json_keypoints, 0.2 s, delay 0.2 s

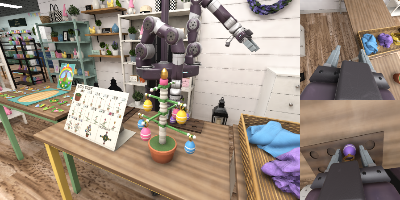R 275 -73 805, 13 -12 -98, -71 -71 0, 57. L 352 412 1224, 68 30 -67, 41 -91 1, 60. Base. Camera 1042 -483 1269, -88 29 -36, 32 95 -1
{"right": {"points": [260.0, -58.5, 923.3, 302.5, -45.7, 805.3, 247.8, -100.4, 805.1]}, "left": {"points": [270.3, 376.5, 1304.5, 368.0, 375.9, 1224.1, 335.4, 448.6, 1223.5]}, "base": [0.0, 0.0, 0.000]}

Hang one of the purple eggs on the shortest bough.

{"right": {"points": [261.4, -60.3, 908.7, 304.3, -47.1, 790.9, 249.7, -101.9, 790.2]}, "base": [-0.1, 0.0, 0.000]}
